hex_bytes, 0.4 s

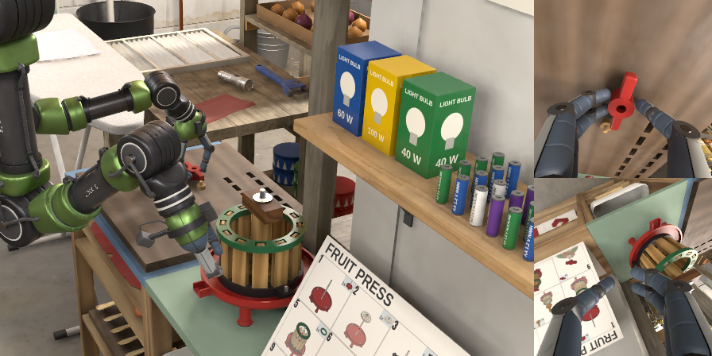R -66 741 1139, 33 85 41, -30 -31 90, 22, tips 0 -20 145, 12 19 147, -12 19 146. L -155 929 1843, 9 99 -11, 75 0 66, 34, tips 0 26 145, 12 -25 146, -12 -25 146. Base. Camera 1773, 1 46 89, 100 -3 0

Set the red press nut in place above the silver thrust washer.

800800800800800800D448008008008008008008008008007E780777E800800800EA58007267BD8008AF7D38008AA7D4800800800
